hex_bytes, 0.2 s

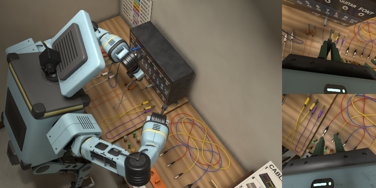R 150 1344 669, 7 93 37, 97 1 -22, 30. L 54 1258 912, 27 94 20, 59 0 -81, 13. Base. Camera 1519, 4 84 54, 100 -5 0

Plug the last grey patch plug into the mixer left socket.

800800800800800800BAA7A2832A597EA9CE85AFFF800800800
